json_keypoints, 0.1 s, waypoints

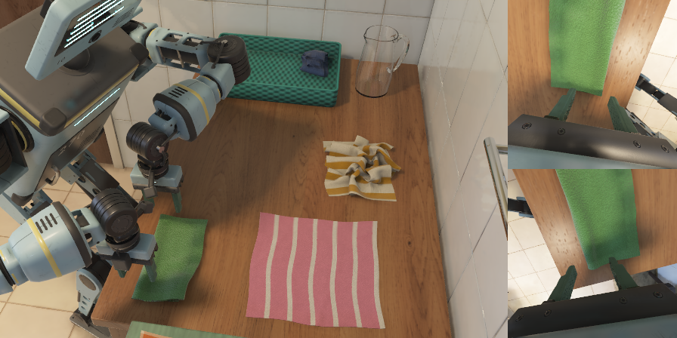R 449 -251 70, 4 4 -100, 96 28 5, 60. L 389 -59 70, 6 2 -100, -96 -29 -6, 60. Base. Camera 970 -714 1021, -33 64 -70, 89 46 0
{"right": {"points": [443.6, -256.6, 190.0, 410.4, -262.5, 68.1, 486.8, -240.2, 72.3]}, "left": {"points": [381.6, -61.1, 190.0, 350.9, -70.6, 67.7, 427.0, -47.7, 72.8]}, "base": [0.0, 0.0, 0.000]}

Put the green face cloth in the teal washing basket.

{"right": {"points": [449.3, -265.1, 165.5, 417.4, -270.4, 43.3, 493.8, -248.2, 48.4]}, "left": {"points": [378.2, -64.4, 165.7, 348.6, -73.7, 43.2, 424.6, -50.7, 49.0]}, "base": [0.4, 0.1, 0.000]}
